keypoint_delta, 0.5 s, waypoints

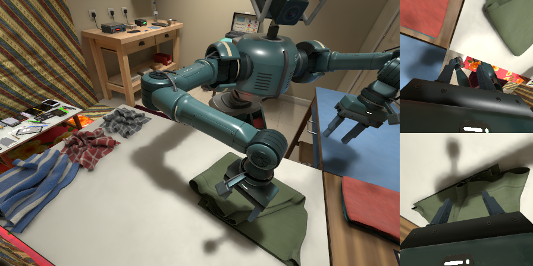R 134 442 266, -4 100 4, -69 -6 72, 71. L 449 341 450, -18 98 4, -96 -19 22, 50. Base. Camera 1275, 4 62 78, 100 -7 0

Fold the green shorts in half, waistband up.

R502547505497500497506501505 L500500500 B500500500
